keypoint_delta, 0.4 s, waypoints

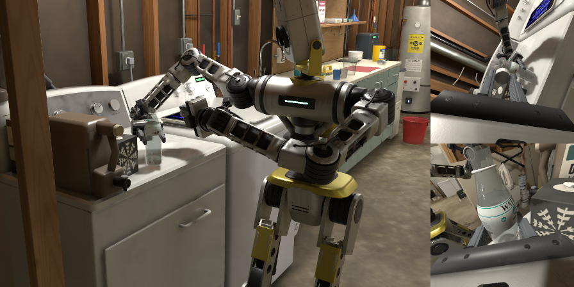R -209 447 1577, 36 21 -91, -93 0 -37, 56. L -90 322 1434, -50 7 86, 28 96 8, 30. Camera 547, 0 28 96, 100 0 0

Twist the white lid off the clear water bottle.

R463498542448500470456500504 L485506495512471510536486515
